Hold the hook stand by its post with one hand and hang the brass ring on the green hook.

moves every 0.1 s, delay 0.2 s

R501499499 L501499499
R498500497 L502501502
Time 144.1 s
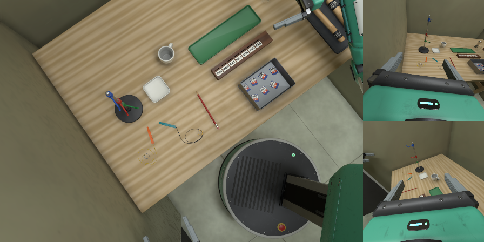C584 R562672344409529470469501595110e664716313 L488689194458525587590504542110e577740144

R494501495501500499494 L504503507498501500491
R486503491501499498500 L507508516496503499500
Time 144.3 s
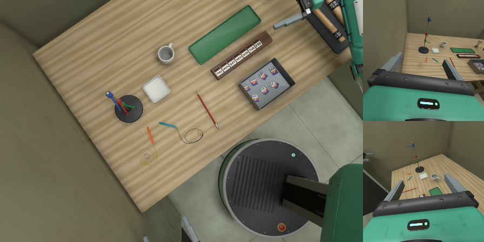C584 R561672343409529470469501595110e664717313 L489689194458525587590504542110e578740144

R477506486501498498493 L511513525495505498491
R468510481502498497500 L515519535493507498500
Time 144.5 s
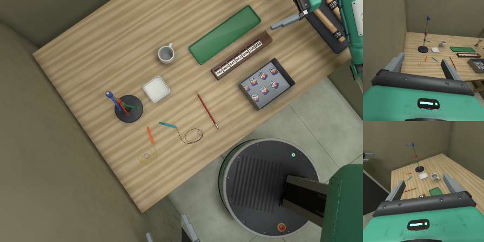C584 R558673342410531469468501595104e663716314 L490691198460528587591504540101e578740144

R461511478502498496493 L518522542491508498490
R458512476502498495500 L519522544490508498500
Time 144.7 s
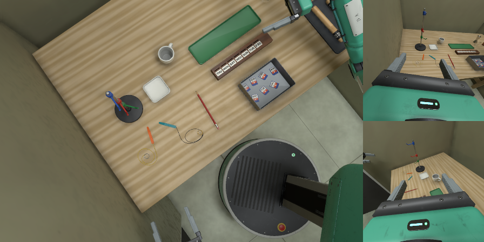C584 R551676338411533468466500594097e661715316 L493695205465533588593505535091e579740146

R457512476503498495493 L519523545490508497490
R457512476503498496500 L519523545489509497500
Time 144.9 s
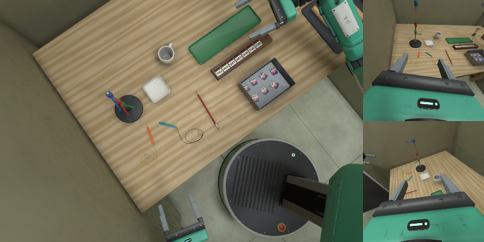C584 R542679334413537467465500594090e657713321 L498700215471540587595506529082e580740148

R457512476503498496493e471490518 L519524545489509497489
R457513475502497496500e467490517 L519525544489509497500
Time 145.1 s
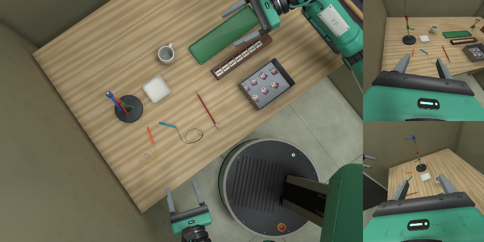C584 R532682329415541466463500593083e653710325 L502706226477548585597506522072e579739152

R457512475502497495493e464490515 L519526543489510497491e489495511
R457512476503498495500e460491512 L518527541489509497500e485494507
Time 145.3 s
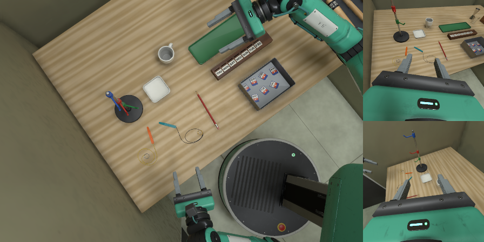C584 R519686323418545465460500592069e646708329 L508713238486557581599506513052e578739155

R456512476503498496492e457494507 L518530539490508497491e483494504
R457512475502498495500e453498502 L517533537491508498500e482494501
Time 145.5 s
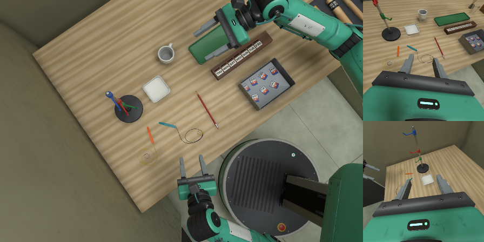C584 R512688320420549464459499591069e637706332 L511718245491563577600505508052e576737157

R457512475502498495493e450500497 L515538534491508498493e482494501
R457512475503497495500e449501492 L513539528492507497500e485494503
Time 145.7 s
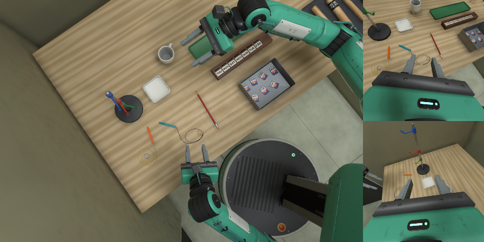C584 R502691315423552464457500590061e627705333 L515725254496569573600504501043e572736157

R457512475503497495494e448502488 L511535522493506497500e486494504
R457510475502498496500e449501484 L508526515494505498500e487494503
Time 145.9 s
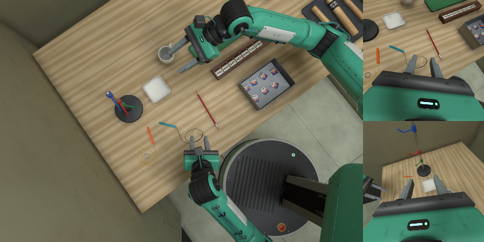C584 R492694310426556463455500589054e616705332 L518734260501573568600502496036e569735158

R457509475502498496496e450501481 L505517509496504499500e491496503
R461508476502498496500 L503508504
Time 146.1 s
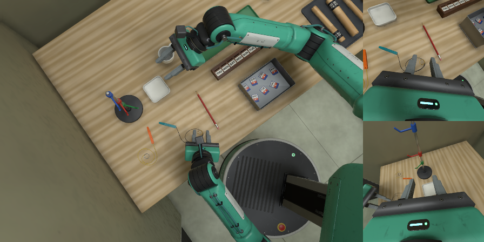C584 R483697305428559463454500589048e605706330 L520741264505577564600500491036e566734158

R466506478502499497500 L502502501500500500497
R475504484501499498500 L501499499500500500497
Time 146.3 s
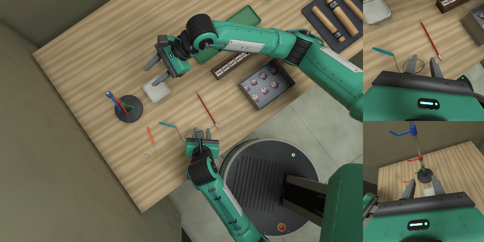C584 R473699301431562462452500588044e595705326 L520743265507578563599500490036e565734159

R485502489501499498500
R493500494
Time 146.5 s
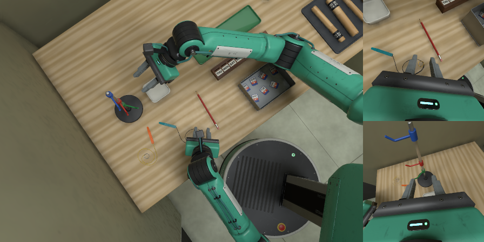C584 R467700297433564462451500587044e589705323 L520743265507578563599500490033e566734159

R497499497500500500497
R500499499500500501497
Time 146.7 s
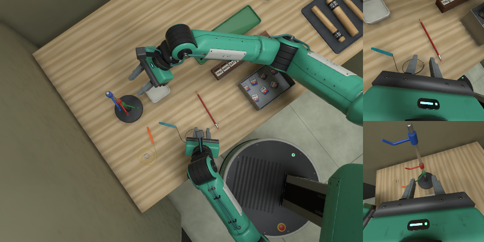C584 R465701296434565462451500587044e587704322 L520743265507578562599500490033e565734159

hold
hold
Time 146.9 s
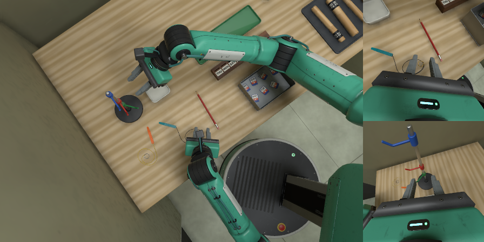C584 R465701296433564462451500587041e586704322 L520743265507578563599500490033e565734159

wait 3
R502498498
R502497498 L501498498
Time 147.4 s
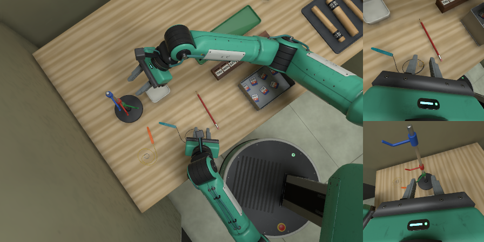C584 R465701296433564462451500587041e587704322 L520743265507578563599500490033e565734159

hold
hold
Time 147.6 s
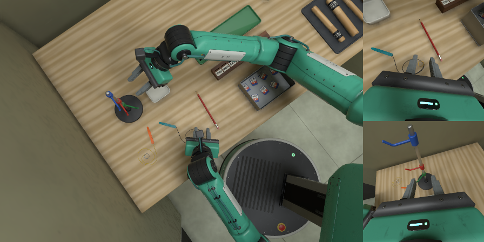C584 R465700296433564462451500587041e587704322 L520743265507578563599500490033e565734159

L501499499
hold
R499499497 L501502499
R496499495 L500507499
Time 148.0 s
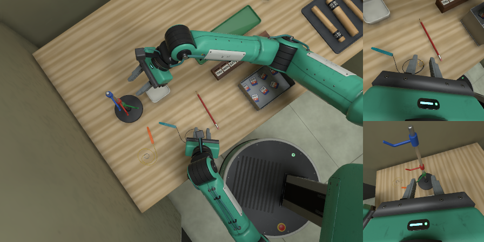C584 R465700296433564462451500587041e587704322 L520743265507578563599500490033e565734159

R490499491 L499511498
R483499486500500499500 L498514498
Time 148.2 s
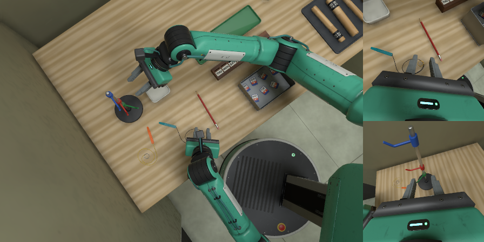C584 R464700295433564462451500587041e586704322 L520745265507578563599500490033e566734159

R479499483 L499514498
R478499483 L500511499
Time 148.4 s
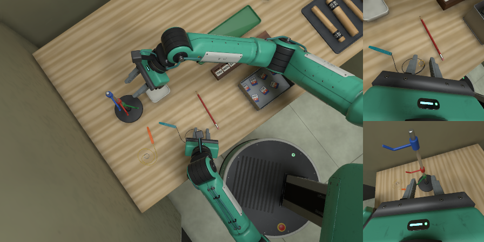C584 R460700293433564462451500587041e582703320 L520748265507578562599500490033e566734158

R480499484 L501508499
R481499486 L501507499
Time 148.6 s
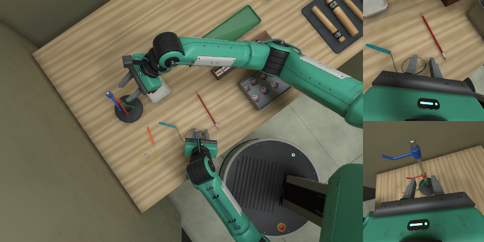C584 R455701289434565462451500587041e577702317 L519750265507578563599500490033e567735158

R485499489 L501504499
R489498491 L501502499
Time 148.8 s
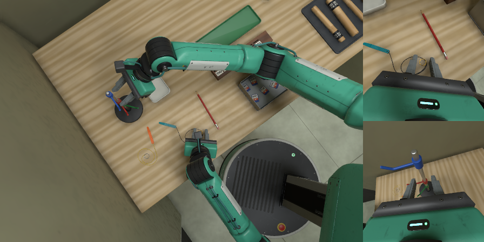C584 R451701287434565462451500587041e573701315 L519752265507578563599500490033e568735157

R494499495
hold
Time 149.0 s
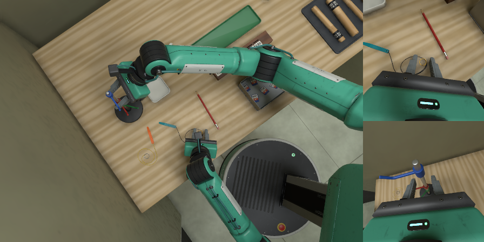C584 R448701285434565462451500587041e571701313 L519752265507577563599500490033e568735157

hold
R501499499500500500460
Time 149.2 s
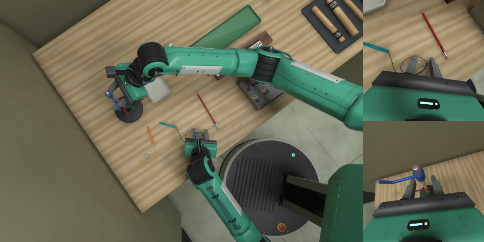C584 R447701285434565462451500587041e570700313 L519752265507577563599500490033e568735157

hold
hold
hold
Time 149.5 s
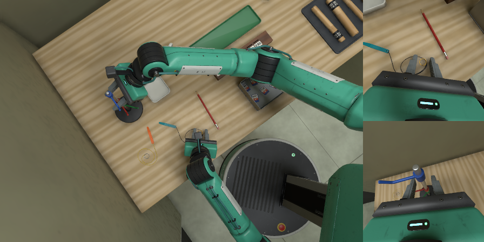C584 R447701285434565462451500587031e570700313 L519752265507577563599500490033e568735157

hold
hold
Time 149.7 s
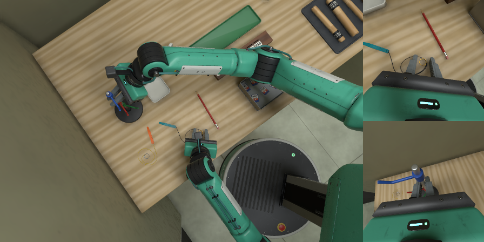C584 R447701285434565463451500587010e570700313 L519752265507577563599500490033e568735157

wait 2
L501501499500500500483
L501500499
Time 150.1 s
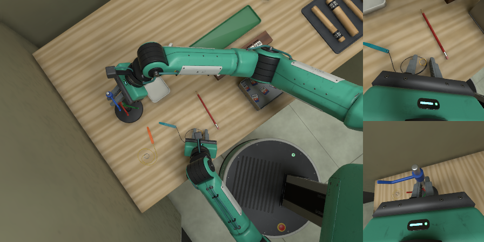C584 R447701285433565463451500587010e570700313 L519752265507577563599500490033e568735157

hold
L501499499
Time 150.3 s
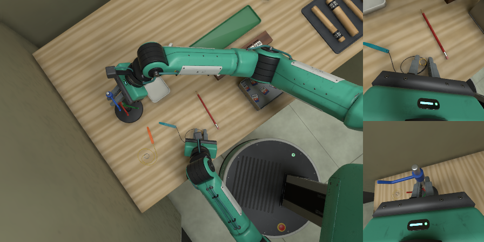C584 R447701285433565463451500587010e570700313 L519752265507577563599500490019e568735157

L500495499
L498489500
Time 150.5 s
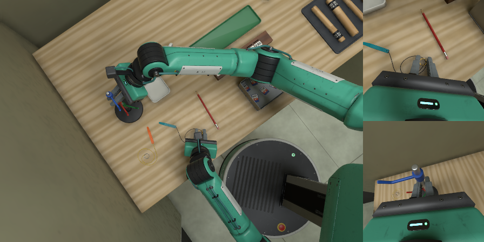C584 R447701285433565463451500587010e570700313 L519752265507577563599500490019e568735157

L495478500500500501500
L492471500e484492506
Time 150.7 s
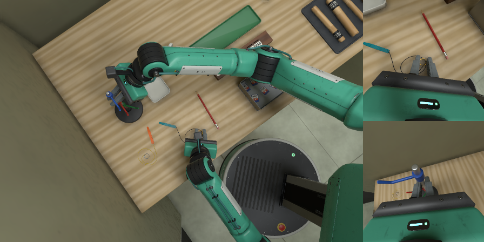C584 R447701285433565463451500587010e570700313 L519750265507578563599500490019e567735158

L487472500501499502500e482491505
L482476500503499504500
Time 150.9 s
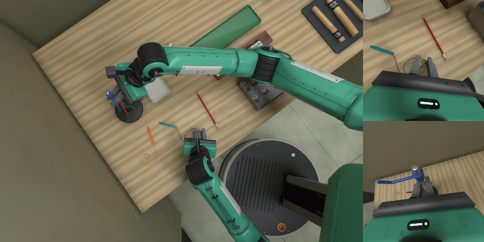C584 R447701285433565463451500587010e570700313 L517744265506578563599501490019e564733159

L478479501506498508500
L475482502508496512500
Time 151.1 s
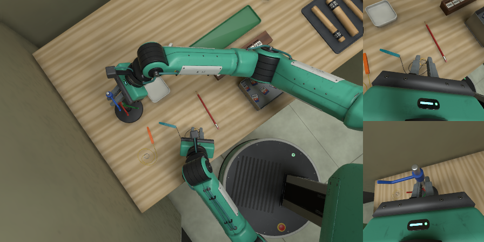C584 R447701285433565463451500587010e570700313 L513739266503577564599503491019e561732160

L472484503509496514500
L471485503509496514500
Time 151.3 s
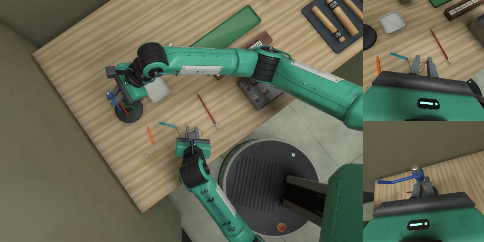C584 R447701285433565463451500587010e570700313 L507735267496572569599512494019e560731159

L470485502509496514500
L471485502509495514500e495499496
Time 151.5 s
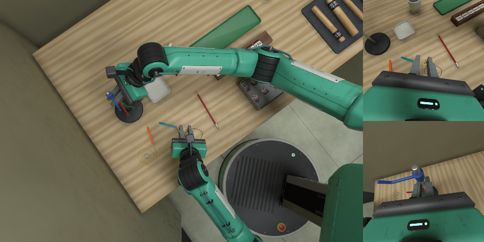C584 R447701285433565463451500587010e570700313 L501732268487567573597522497019e560731159

L473486502509495513500
L475486501509496513500
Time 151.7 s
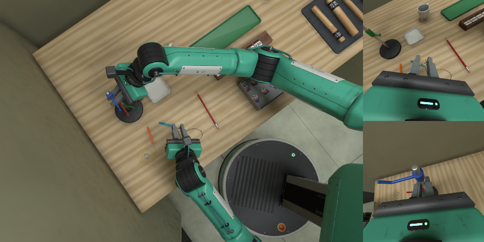C584 R447701285433565463451500587010e570700313 L494729269477560577595532503019e559731158

L475487501508496513500
L474488502507496511500
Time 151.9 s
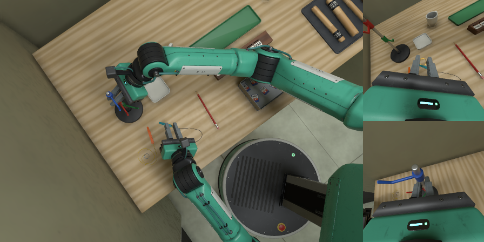C584 R447701285433565463451500587010e570700313 L488726269470552580591541508019e559731157

L472488503507497511500
L471488502507497511500
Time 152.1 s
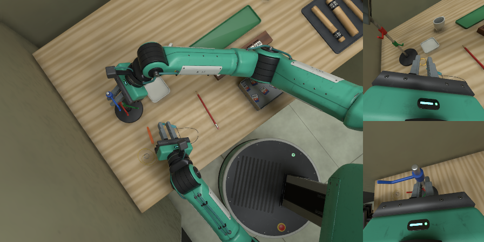C584 R447701285433565463451500587010e570700313 L483724270463544582587548513019e558731158

L478491501506497509500
L487493501505498506500e493496499
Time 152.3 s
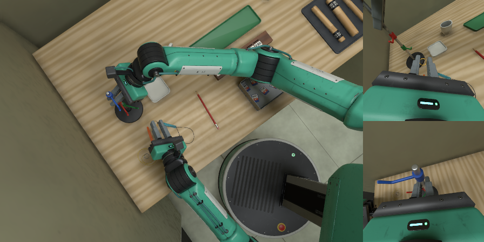C584 R447701285433565463451500587010e570700313 L476721271458537583583554517019e556730158

L494496500
hold
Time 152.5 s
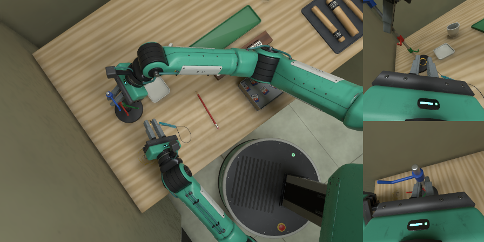C584 R447701285433565463451500587010e570700313 L473720272455532584580557521019e555729158

L501500498500500501500
hold
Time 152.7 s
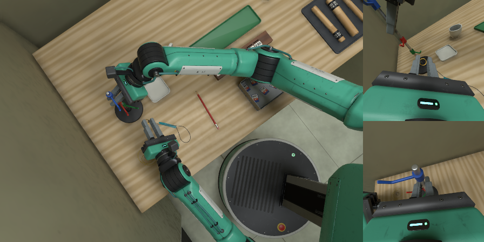C584 R447701285433565463451500587010e570700313 L472720272455531584579557521019e554729158

L501499499500500500500
hold
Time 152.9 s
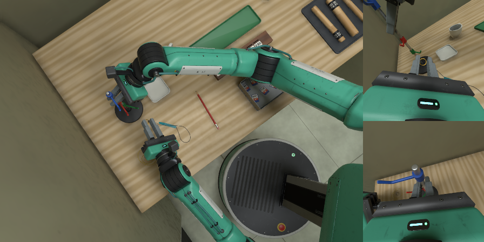C584 R447701285433565463451500587010e570700313 L472720272455530584579558521019e555729157

hold
L499499502
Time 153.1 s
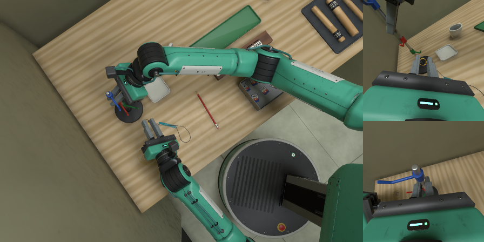C584 R447701285433565463451500587010e570700313 L472720272455531584579557521019e555729158

L497498506
L494497513
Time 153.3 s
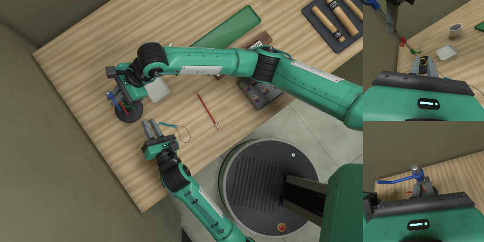C584 R447701285433565463451500587010e570700313 L472720273455531584579557521019e554729158

L492496518
L491497519
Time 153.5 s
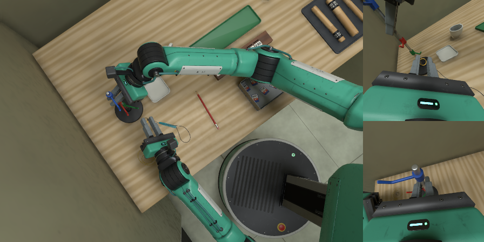C584 R447701285433565463451500587010e570700313 L470720275455531584579557521019e553727161

L491498517
L492501512
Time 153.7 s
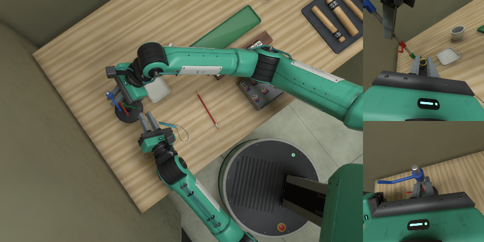C584 R447701285433565463451500587010e570700313 L468719281455531584579557521019e551725165

L493502506
L494505502
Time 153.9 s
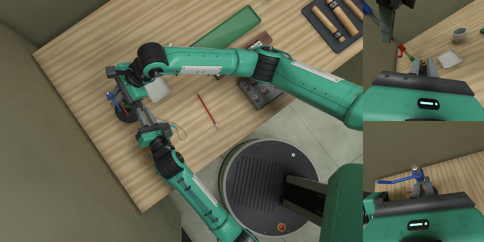C584 R447701285433565463451500587010e570700313 L466720283455531584579557521019e550723167

L494505501
L494505500
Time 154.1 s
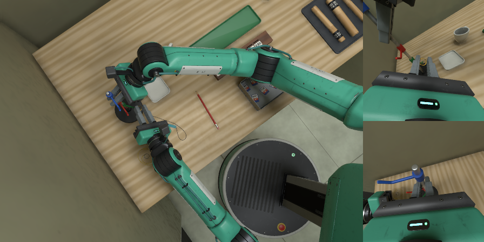C584 R447701285433565463451500587010e570700313 L465721284455531584579557521019e549722168

L494505500
L494505501
